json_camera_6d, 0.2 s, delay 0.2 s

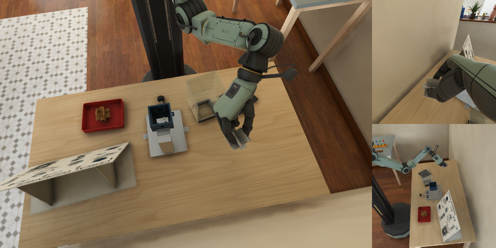R 156 35 604, 28 77 57, -89 43 -16, 8, tips 20 37 148, 21 74 150, 9 54 78, -13 51 70. Base. Camera 1679, -3 -39 -92
{"arm": {"position": [0.156, 0.035, 0.604], "rotation": [0.366, 0.461, -0.808, -0.888, 0.434, -0.155], "gripper": 0.008, "thumb": [0.020, 0.037, 0.148], "index": [0.021, 0.074, 0.150], "middle": [0.009, 0.054, 0.078], "ring": [-0.013, 0.051, 0.070]}, "base": [0.000, 0.000, 0.000]}

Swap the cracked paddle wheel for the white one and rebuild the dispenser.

{"arm": {"position": [0.156, 0.034, 0.604], "rotation": [0.367, 0.459, -0.809, -0.887, 0.434, -0.156], "gripper": 0.000, "thumb": [0.020, 0.040, 0.147], "index": [0.021, 0.071, 0.149], "middle": [0.009, 0.054, 0.078], "ring": [-0.013, 0.051, 0.069]}, "base": [-0.090, 0.008, -0.188]}
